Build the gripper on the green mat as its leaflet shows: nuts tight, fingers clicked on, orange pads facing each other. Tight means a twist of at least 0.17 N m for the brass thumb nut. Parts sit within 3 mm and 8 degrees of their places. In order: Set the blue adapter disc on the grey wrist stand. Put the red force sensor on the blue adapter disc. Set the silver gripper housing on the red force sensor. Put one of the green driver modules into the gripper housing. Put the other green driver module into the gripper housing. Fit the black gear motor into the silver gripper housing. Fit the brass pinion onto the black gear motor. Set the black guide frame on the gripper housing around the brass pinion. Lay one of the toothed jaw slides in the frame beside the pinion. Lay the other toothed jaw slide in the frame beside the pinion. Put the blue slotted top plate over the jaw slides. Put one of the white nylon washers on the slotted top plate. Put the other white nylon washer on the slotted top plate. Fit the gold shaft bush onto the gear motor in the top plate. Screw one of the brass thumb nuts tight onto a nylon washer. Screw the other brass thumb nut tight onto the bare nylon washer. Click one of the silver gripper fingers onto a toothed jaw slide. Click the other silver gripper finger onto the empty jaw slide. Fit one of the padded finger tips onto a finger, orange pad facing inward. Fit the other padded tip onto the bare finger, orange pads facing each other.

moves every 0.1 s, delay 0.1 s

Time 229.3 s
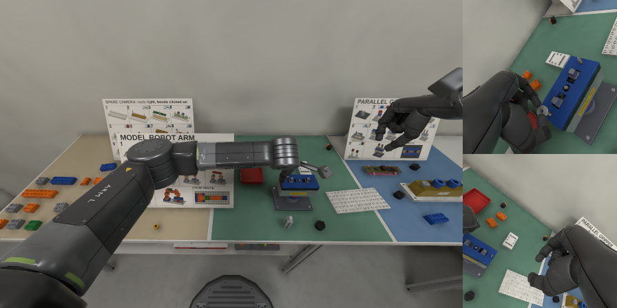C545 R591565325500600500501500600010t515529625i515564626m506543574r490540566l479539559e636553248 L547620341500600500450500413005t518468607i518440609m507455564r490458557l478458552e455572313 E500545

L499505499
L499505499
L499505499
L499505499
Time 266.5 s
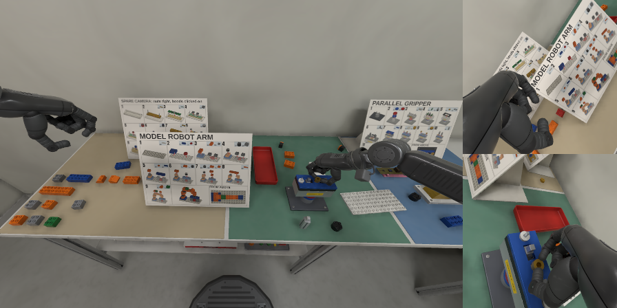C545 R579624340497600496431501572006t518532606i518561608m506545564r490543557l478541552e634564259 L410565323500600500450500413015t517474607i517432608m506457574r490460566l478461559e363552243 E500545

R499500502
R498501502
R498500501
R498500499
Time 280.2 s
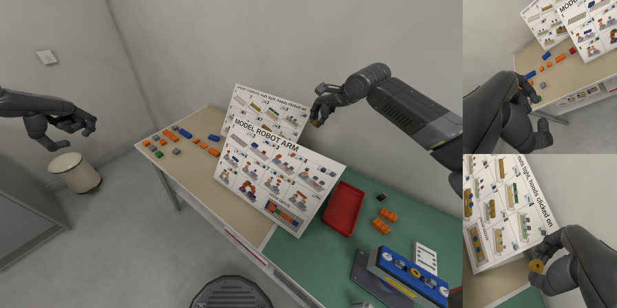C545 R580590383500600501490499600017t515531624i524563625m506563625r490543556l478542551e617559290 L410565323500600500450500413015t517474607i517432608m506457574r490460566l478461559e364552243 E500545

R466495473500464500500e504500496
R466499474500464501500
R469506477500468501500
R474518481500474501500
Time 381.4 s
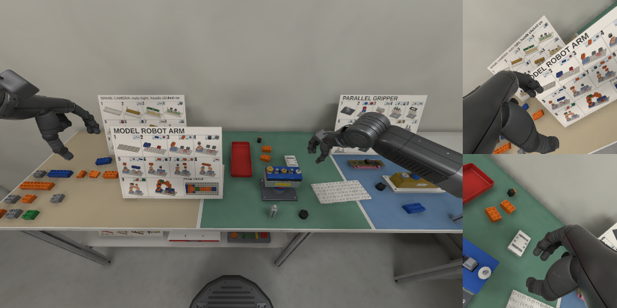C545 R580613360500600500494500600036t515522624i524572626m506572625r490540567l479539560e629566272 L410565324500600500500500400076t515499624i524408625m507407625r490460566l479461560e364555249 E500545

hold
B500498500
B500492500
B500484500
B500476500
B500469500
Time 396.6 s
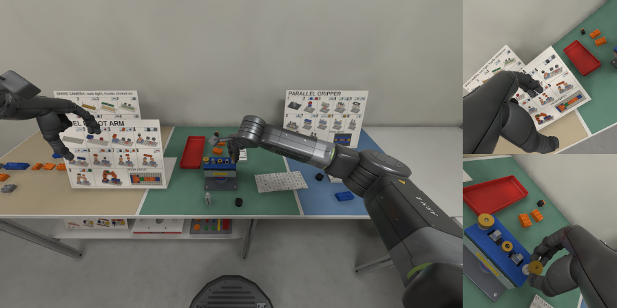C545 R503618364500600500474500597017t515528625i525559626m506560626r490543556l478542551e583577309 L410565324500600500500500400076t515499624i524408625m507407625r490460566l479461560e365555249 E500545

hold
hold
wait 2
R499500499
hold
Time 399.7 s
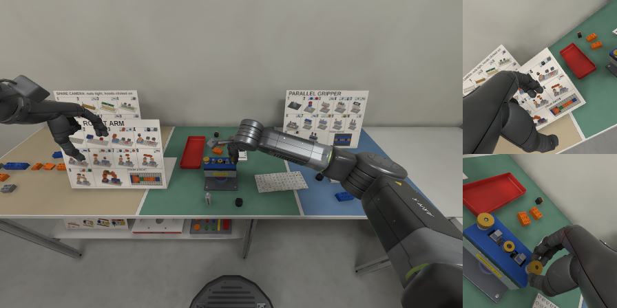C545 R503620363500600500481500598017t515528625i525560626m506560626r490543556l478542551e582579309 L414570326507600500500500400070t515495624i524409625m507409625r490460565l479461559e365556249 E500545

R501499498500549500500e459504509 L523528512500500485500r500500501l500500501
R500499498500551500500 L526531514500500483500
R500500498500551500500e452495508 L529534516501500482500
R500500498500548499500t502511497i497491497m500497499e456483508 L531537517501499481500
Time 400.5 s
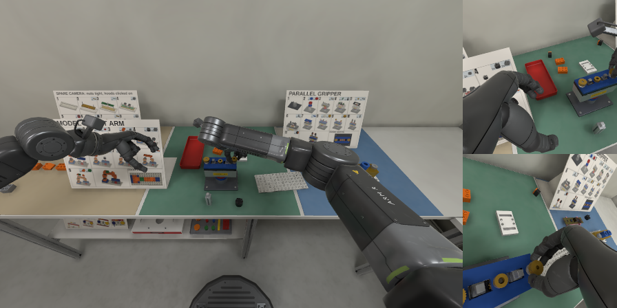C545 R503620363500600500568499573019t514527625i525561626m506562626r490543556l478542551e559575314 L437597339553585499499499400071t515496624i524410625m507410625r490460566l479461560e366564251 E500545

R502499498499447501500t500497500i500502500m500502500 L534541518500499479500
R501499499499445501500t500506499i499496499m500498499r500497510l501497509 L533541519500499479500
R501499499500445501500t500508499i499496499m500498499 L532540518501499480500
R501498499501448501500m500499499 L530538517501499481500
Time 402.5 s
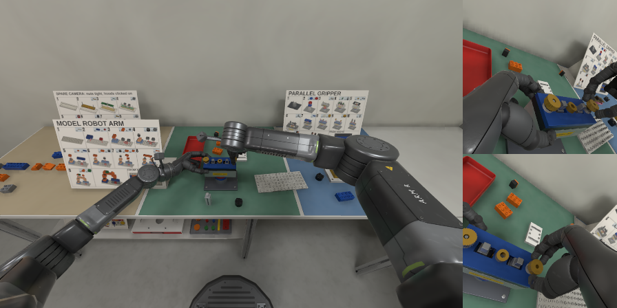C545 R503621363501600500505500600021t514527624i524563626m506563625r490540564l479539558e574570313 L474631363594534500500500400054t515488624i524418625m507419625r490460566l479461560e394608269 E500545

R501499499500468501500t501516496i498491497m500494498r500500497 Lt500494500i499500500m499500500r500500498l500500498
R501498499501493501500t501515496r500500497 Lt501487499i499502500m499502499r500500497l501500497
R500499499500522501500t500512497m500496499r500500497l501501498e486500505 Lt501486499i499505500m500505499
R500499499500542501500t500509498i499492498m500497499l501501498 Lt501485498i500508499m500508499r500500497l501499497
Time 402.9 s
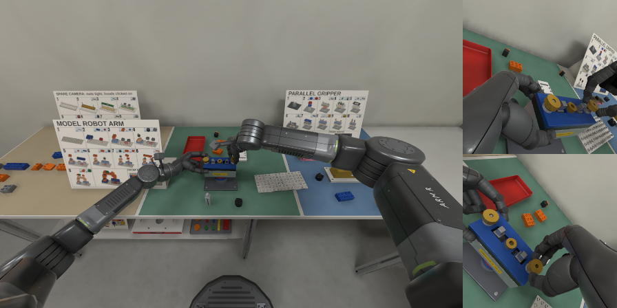C545 R503621363500600500473500596018t515530624i524563626m506561625r490540562l479539556e584569310 L474631363594534500500500400054t515487624i524418626m506418625r490460564l479461558e394608269 E500545

R500499500500553500500i499493498r500500497l501501498 Li500509499r500500497
R501499499500556500500t502511497i499493498m500495498r500501497l500500498e452507509 Ll500500498
R501499499500556499500t503513496l500500498 Lr500500497l500500498
R501499499500552499500t503511497i499495498m500496498e449501505 Li499507499l500500498
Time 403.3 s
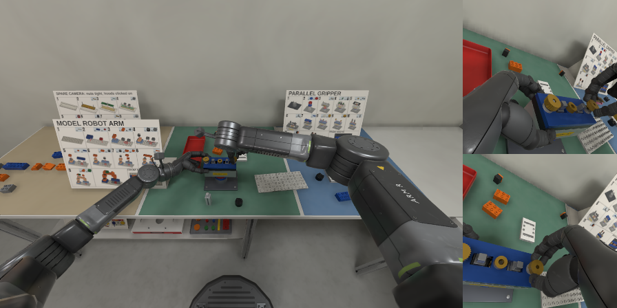C545 R503620363499600500541501591017t513529624i524561625m507562625r491541558l479540553e571570314 L474631363594534500500500400053t515487624i524419625m506419625r491460561l479460555e394608269 E500545

R501499499500532499500t501504499i499498499m500499499r500500501l500500501
R501498499500507499500t500499500i500501500m500501500 Lr500499497l500499498
R502498499500478500500t500498500i500501500m500501500r500499501
R502499499500457500500t500498500i500502500m500502500e540491498
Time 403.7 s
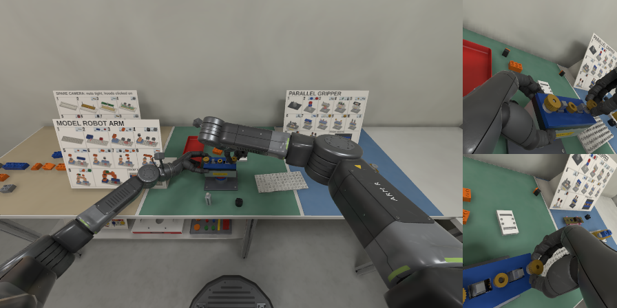C545 R503620363500600500569500573020t512528624i524562625m507563625r491541559l479540553e559571315 L474631363594534500500500400053t515487624i524419625m506419625r491459558l479460553e395608269 E500545

R502499499500446500500t500498500i500502500m500503500 Lt500485498r499499499l500499499
R501499499500445500500t502502500i499496500m500498500r499500507l500499506
R500499499500444501500t503502500i499495500m500496500e545495490
R500498499500448501500i500494500 Lr500499499
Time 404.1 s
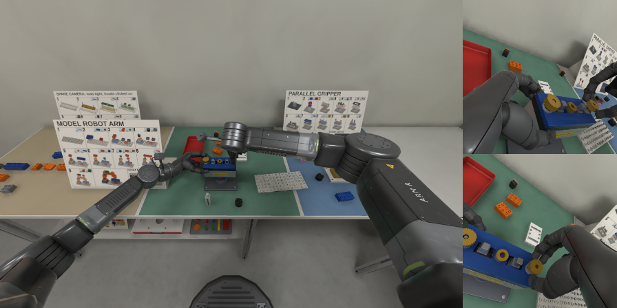C545 R503621363501600500505500600021t513527624i524563626m507564625r490540562l479540557e574568313 L474631363594534500500500400053t515487624i524419625m506419625r490458557l478458551e394608269 E500545

R501498498500468501500t501501500i500499499m500495500r500500502
R501499498500493501500t500502500i500497499m499500500
R500499498500522501500t500507498i499494498m499498499l501500499
R500499499500542500500t500512497i498490498m499496498r500500497l501500497e470503509
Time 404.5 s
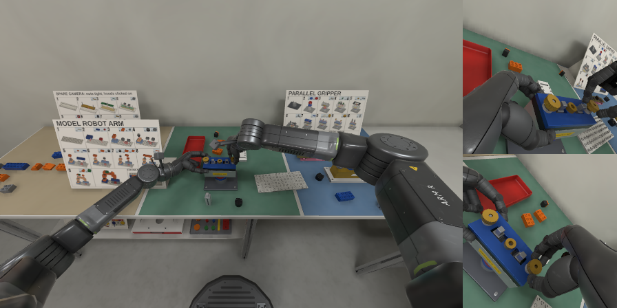C545 R503620363500600500473500596020t515527625i525562626m506561625r490540566l478539560e584567310 L474630363594534500500500400053t515487624i524419625m506419625r490458556l478458551e394608269 E500545

R500499499500553500500
R500499499500556500500t502512497i498491497m500495498r500500497
R500499499501556500500t503513497i498491497m500495498r500500497l501500498e448506507
R501499499500552499500t503511497i499493497m500496498r500500498l500500498
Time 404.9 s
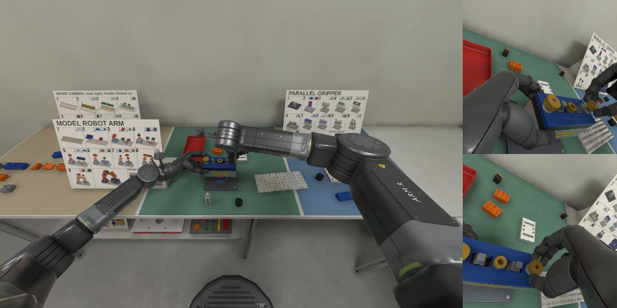C545 R503620363499600500541501591017t513528624i524560626m506560625r490540563l479539557e571569314 L474630363594534500500500400053t515487624i524419625m506419625r490458556l478458551e394608269 E500545

R500498498500532499500t501504499i500498499m500499499r500501500l500501500
R500499498500507499500t500499500i500501500m500501500r500500502l500500501
R501499499500478500500i499502500m500501500
R502499500500458500500t501498500i499502500m500501500e539492498
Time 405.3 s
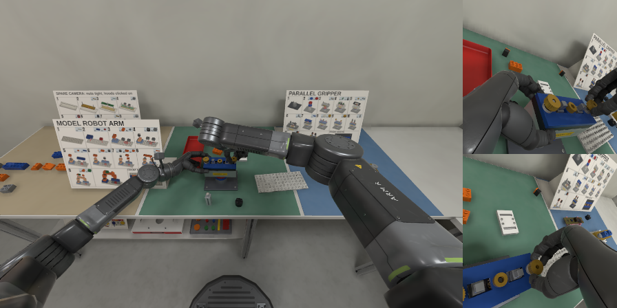C545 R503621363500600500568500573019t513528624i525562626m506562625r490540563l479540556e559570315 L474631363594534500500500400053t515487624i524419625m506419625r490458556l478458551e395608269 E500545

R502499500500447500500t501497500i500502500m500502500
R501499499500445500500t502501500i500495499m500501500r500500503l500499503
R501499499500444501500t501501500i500493499e545494490
R501498499500449501500t501501500
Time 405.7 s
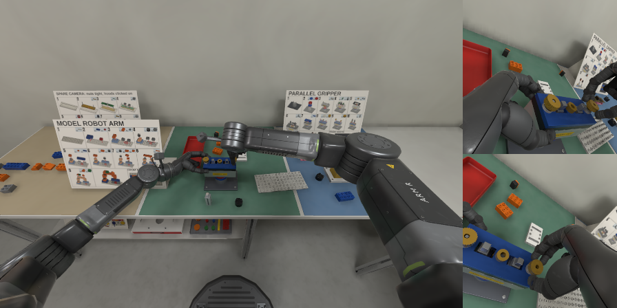C545 R503621363501600500505500600022t514526624i524562626m506563625r490540565l479539558e575568313 L474631363594534500500500400053t515487624i524419625m506419625r490458556l478458551e394608269 E500545

R501498499500468501500t501505499i499497499m500498499r500501500
R500498498500493501500t501511498i498495498m500496499r500501498l500501498
R500499498500522501500t501515497i498492497m500494498r500500497l501500497
R500499498500543500500t501513497i498491497r500500497l501501497e470503509
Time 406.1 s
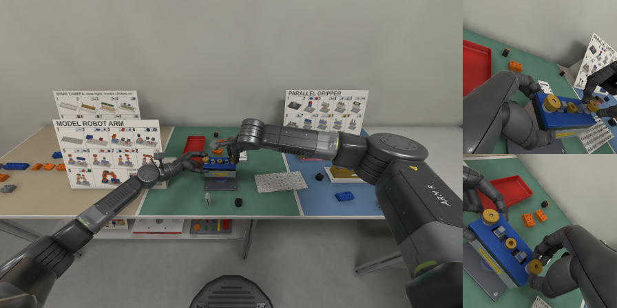C545 R503621363500600500473500596018t515528624i524562626m506561624r490540565l479539558e584566311 L474631363594534500500500400053t515487624i524419625m506419625r490458556l478458551e394608269 E500545

R500499499500554500500t502511497i498490497m500496499r500500497l501501497
R500498500500556500500t504512497i498489497m500495499r500500497
R500499500501556500500m500495498r500500497l500500498e448507507
R500499499501553499500i498490497r500500497l500500498
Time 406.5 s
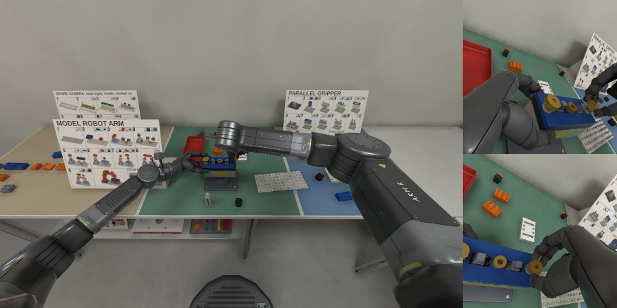C545 R503620363499600500541501591017t513529624i524561626m506560625r490540561l479540555e571569314 L474630363594534500500500400053t515487624i524419625m506419625r490458556l478458551e394608269 E500545

R500499498500536499500t505514496i498491497l500500498
Rr500501497l500501498
hold
hold
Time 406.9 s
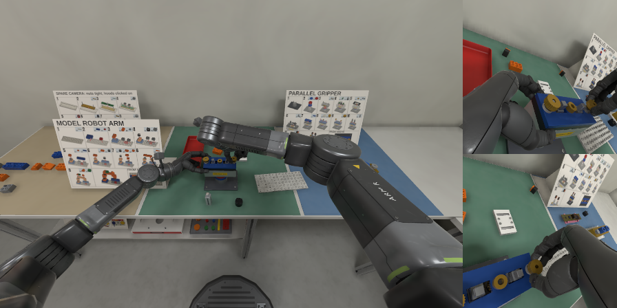C545 R503620363500600500574500568016t513529624i524561626m506560624r490541558l479541552e557571315 L474630363594534500500500400053t515487624i524419625m506419625r490458556l478458551e394608269 E500545

R500499500500498500500t503507498i499495498m500498499
R499499500500492500500t499500500i500499500m500500501r500499501l500499501
R499499501500474500500t500499500i500501500m500501500
R500499500500457500500t500498500i500501500m500501500e540492498
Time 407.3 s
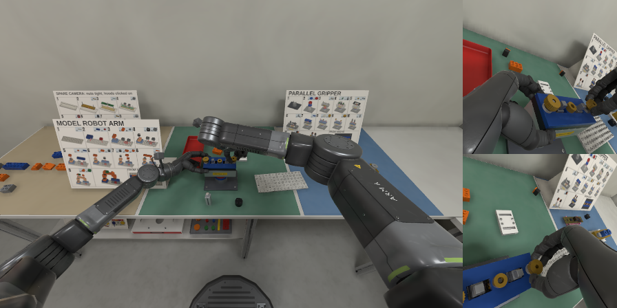C545 R503620363500600500569500573019t512528624i524563626m506561625r491540558l478540552e558570315 L474630363594534500500500400053t515487624i523419625m506419625r490458556l478458551e394608269 E500545

R500499500500446501500t501498500i500502500m500502500
R501499499500444501500t503503500i499496499m501500500r500500508l501499507
R501499499500445501500t503509499i499493498m500497499r500500507l501499506e546493490
R502498499500448501500t502514497i499491497m500494498r499501502l500500502
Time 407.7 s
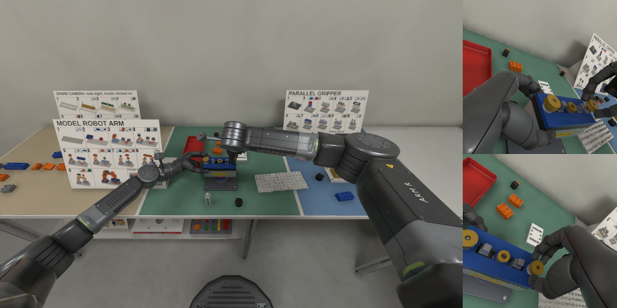C545 R502621363500600500505500600020t514527624i524562626m506563625r491540562l479539556e574568313 L474630363594534500500500400053t515487624i523419625m506419625r490458556l478458551e394608269 E500545

R502498499501468501500t500516496i499492497m499493497r500500497l500500497
R501498499501494501500t499515496r500500497l501500497
R501499500500523500500r500500497l501501498
R501499500500543500500t498509498i499494499m500496499r500500497l501501498e469503509
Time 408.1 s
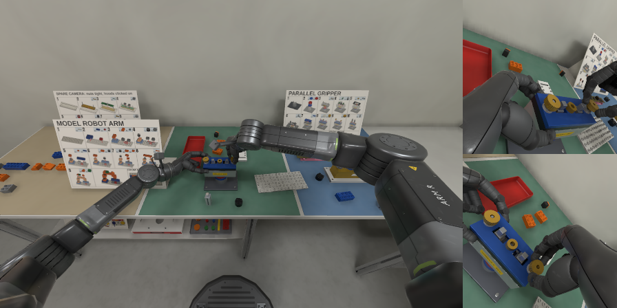C545 R502621363500600500473500596017t515529624i524561625m506562625r490540561l479539555e584567311 L474630363594534500500500400053t515487624i523419625m506419625r490458556l478458551e394608269 E500545

R501498500500553500500i499495499l500500498
R501498499500555500500r500501497l500500498
R501499499500556500500m500495498l500501498e448506507
R502499499500552499500t501508498i499497499m500496498l500501499
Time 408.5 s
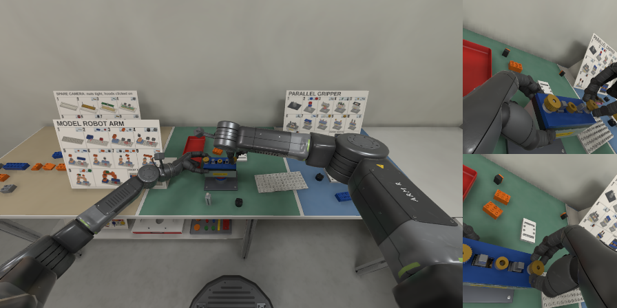C545 R502621363499600500542501591018t513528624i524560626m506562625r491540558l479540553e570569314 L474631363594534500500500400053t515487624i524419625m506419625r490458556l478458551e394608269 E500545

R501498498500532499500t501503500i500499500m500498500r500499501l500500501
R501499498500506499500t500499500i500501500m500501500
R502499499500477500500i500502500m500501500
R502499499500457500500t500498500i500502500m500502500
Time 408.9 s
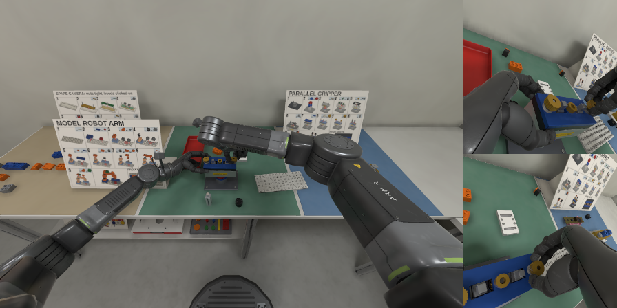C545 R502621363500600500569500573020t513527625i525561626m506564626r491540558l479540553e558570315 L474631363594534500500500400053t515487624i524419625m506419625r490458556l478458551e395608269 E500545

R502499499500447500500t500498500i500503500m500503500e550491495
R501499499500444500500t502503500i499496500m500497500r499500508l500499506
R501499499500443501500i499494500m500494500
R500498499500447501500t502503500r500501506e541493489
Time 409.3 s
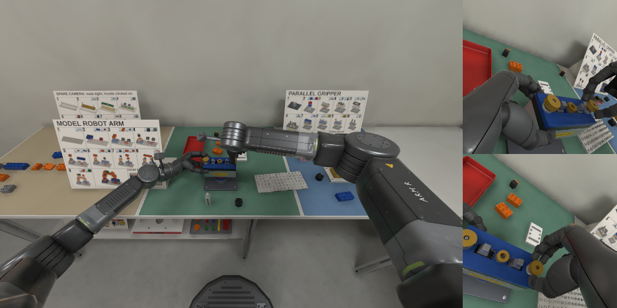C545 R502621363501600499506501600021t514526625i524561626m506564626r490539563l479539556e574568313 L474631363594535500500500400053t515487624i524419625m506419625r490458556l478458551e394608269 E500545

R501498499501468501500i500499499m500494499
R501498498501493501500t500507498i499495498m500498499
R500499498500521501500t499513497i499492498m500497498r500500498l501500499
R500499499500542500500t499516496i498490497m500495497r500500497l501500497
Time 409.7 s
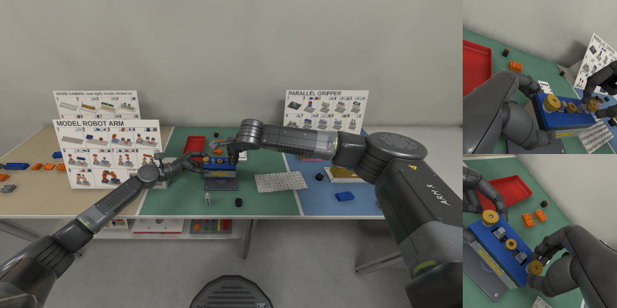C545 R502621363500600500473500596018t516527625i524561626m506560626r490540566l478539559e584566311 L474631363594534500500500400053t515487624i524419625m506419625r490458556l478458551e394608269 E500545

R500499499500553500500t500512497i498491497m500495497e458507510
R501498499501556500500t502514496r500500497l501500497
R501498499501556500500t504515496i498492497m500494497r500500497l501500498e448505507
R500498499500552499500t503512497i499493498m500495498r500500498
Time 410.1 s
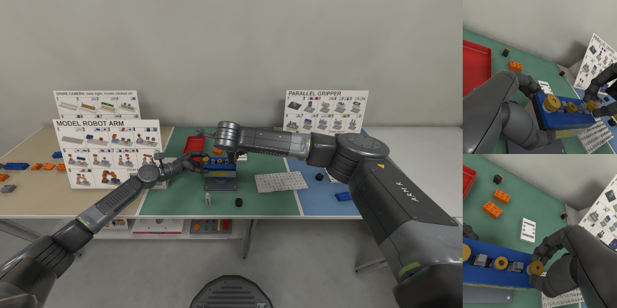C545 R502621363499600500541500591017t513528624i524559626m506561625r490540562l479539556e570569314 L474631363594534500500500400053t515487624i524419625m506419625r490458556l478458551e394608269 E500545

R500498498500532499500t501504499i500498499m500498499r500500501l500500501
R500498498500507499500t500499500i500501500m500501500
R501499499500478500500t500498500i500501500m500501500
R501499500500457500500t500498500i499502500m500501500r500500501e540493498
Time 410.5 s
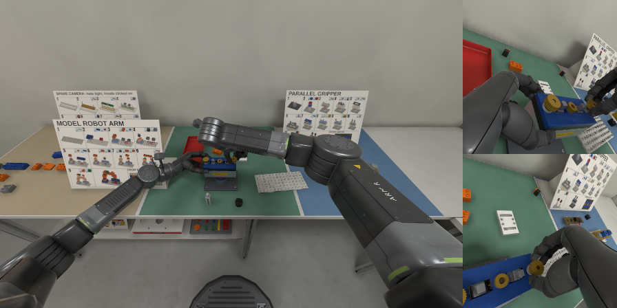C545 R502621363500600500568500573020t512527624i524561626m507563625r491540563l479539556e558571315 L474631363594534500500500400053t515487624i524419625m506419625r490458556l478458551e395608269 E500545

R501499499500447500500t500497500i500502500m500502500
R501499499500444500500t502505499i499496499m500498499r499500503l500500503
R501499499499444501500t503511498i499493498m500495498r499500501l500500502e547493490
R501498499500448501500t503516497i499491498m499493498r500501498l500501499
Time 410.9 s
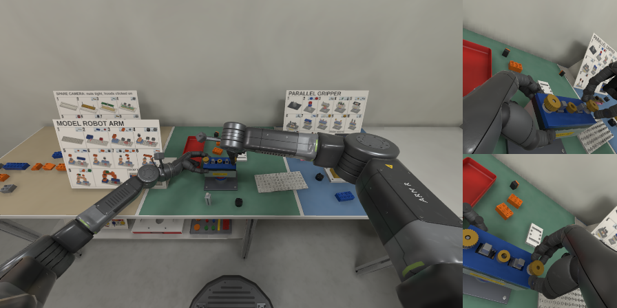C545 R502621363501600500505500600020t514527624i524561626m507563625r490540565l479539558e574568313 L474631363594534500500500400053t515487624i524419625m506419625r490458556l478458551e394608269 E500545

R501498499500468501500t501517496i499491497m499493498r500500497
R501498499501493501500r500500497
R501499500500522501500t500515496i498490497r500500497l501501498
R501499499500542500500l500501498e469503509
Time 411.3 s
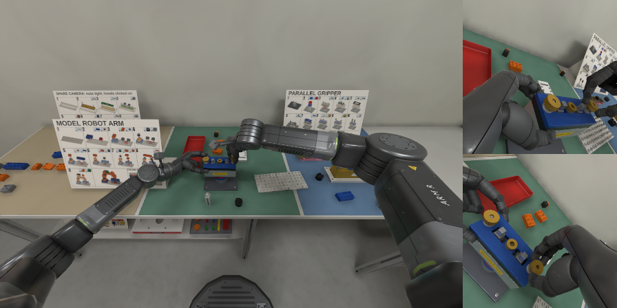C545 R502621363500600500473500596017t514529624i525560626m506561625r490540562l479540556e584566311 L474630363594534500500500400053t515487624i524419625m506419625r490458556l478458551e394608269 E500545

R501499499500553500500r500500497l500500498
R501498499500556499500r500501497l500500498
R501498499500557500500t503513497i498493498m500495498l500501498e447506507
R501498499500552500500t502508498i499495498m500497499r500500499l500500499
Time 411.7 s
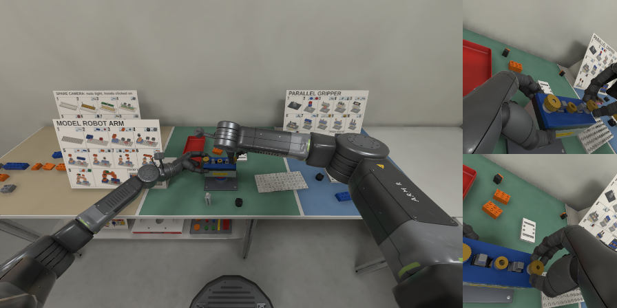C545 R502621363500600500541500591016t512529624i525559626m506561625r490541558l478541553e570569314 L474630363594534500500500400053t515487624i524419625m506419625r490458556l478458551e394608269 E500545

R501499498500532499500t501503499i500498499m500499499r500499501
R501499498500506499500t500499500i500501500m500501500l500499501
R501499499500477500500i500502500m500501500
R501499500500457500500t501498500i500502500m500501500e540492498
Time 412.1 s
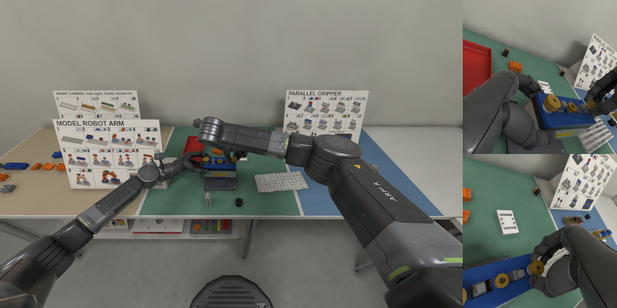C545 R503621363500600500568500573019t512527624i525561626m506563625r490540559l478540553e558571315 L474631363594534500500500400053t515487624i524419625m506419625r490458556l478458551e395608269 E500545

R501499499500447500500t500498500i500502500m500502500
R501499499500445500500t502503500i499495500m501500500r500500507l501499506
R501499499500444501500t502503500i499493500e547493490
R501498499500447501500i499492499
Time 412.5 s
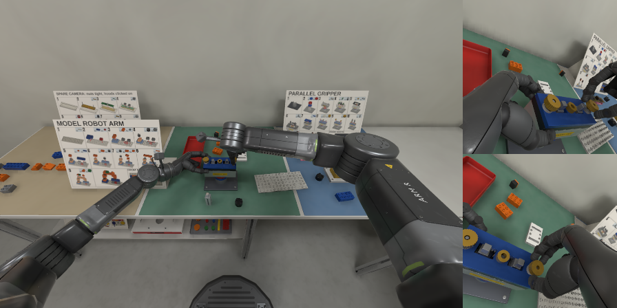C545 R502621363501600500506500600021t514526625i525561626m506564625r490540562l479539556e574568313 L474631363594534500500500400053t515487624i524419625m506419625r490458556l478458551e394608269 E500545

R501498499501467501500t500507498i499496498m500498499
R501498499500493501500t500512497i498495497m499496498r500501498l500500499
R501499498500522501500t500517495i498492496m499494497r500500497l500500497
R500499499500542501500i498491497l501500497e470502509
